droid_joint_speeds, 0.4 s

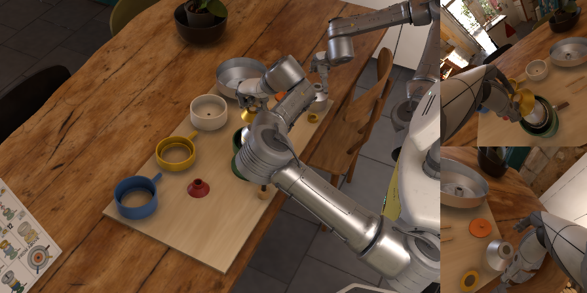R joints 68 122 -90 116 -117 59 -91, 375 -646 128, 0 0 -100, 42 -91 0, 104, tips 9 -11 133, 25 111 135, 7 113 135, -11 44 72. L joints 115 12 -84 95 72 -72 100, 541 -282 274, -2 -7 -100, -97 26 0, 11, tips 17 -33 122, 18 -71 124, 7 -49 68, -11 -46 60. Torso joints 643. Base. Camera 314 924 1396, 18 -67 -72, -97 -25 -1

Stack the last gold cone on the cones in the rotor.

[0.00, 0.00, 0.00, 0.00, 0.01, 0.00, -0.01, 0.00, 0.000, 0.000, 0.000, 0.000, 0.000, 0.000, 0.000, 0.000, 0.000, 0.000, 0.000, 0.000, 0.03, -0.02, -0.02, -0.03, 0.02, 0.04, 0.01, 1.00, 0.000, 0.000, 0.000, 0.000, 0.000, 0.000, 0.000, 0.000, 0.000, 0.000, 0.000, 0.000, -0.002, 0.000, 0.000, 0.000]
